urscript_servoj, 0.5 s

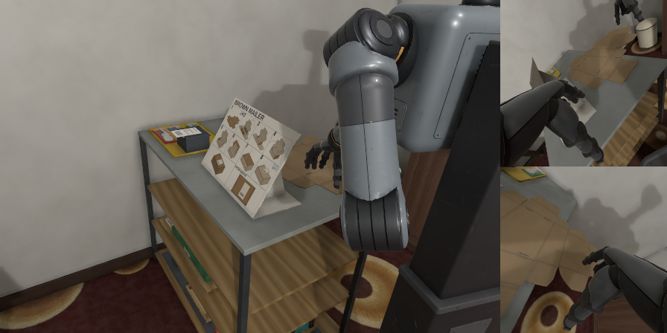R joints 7 21 -18 101 9 -66 21, 577 -237 953, -1 -2 -100, 100 4 -1, 71, tips 17 -13 122, 29 105 124, 6 44 75, -13 40 67. L joints -43 17 -50 140 -39 -66 37, 285 100 993, 0 0 -100, -100 0 0, 96, tips 17 13 122, 29 -106 123, 6 -107 125, -18 -107 121. Torso joints 827. Base. Camera -468 567 1447, 85 -26 -46, -27 -96 5
servoj([0.1226, 0.3672, -0.3059, 1.7554, 0.1542, -1.1557, 0.3736]) # right
rq_move(67) # right
set_thumb([0.017, -0.013, 0.122]) # right
set_index([0.029, 0.105, 0.124]) # right
set_middle([0.006, 0.044, 0.075]) # right
set_ring([-0.013, 0.040, 0.067]) # right
servoj([-0.7582, 0.2937, -0.8648, 2.4366, -0.6894, -1.1460, 0.6415]) # left
rq_move(0) # left
set_thumb([0.017, 0.013, 0.122]) # left
set_index([0.029, -0.106, 0.123]) # left
set_middle([0.006, -0.107, 0.125]) # left
set_ring([-0.018, -0.107, 0.121]) # left
set_torso([0.827])
set_base([0.000, 0.000, 0.0000])

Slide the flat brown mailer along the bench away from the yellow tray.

servoj([0.3031, 0.2577, -0.4899, 1.5540, 0.0999, -1.1697, 0.3495]) # right
set_index([0.029, 0.105, 0.123]) # right
servoj([-0.7581, 0.2937, -0.8641, 2.4368, -0.6883, -1.1458, 0.6412]) # left
set_base([0.000, 0.000, 0.0003])
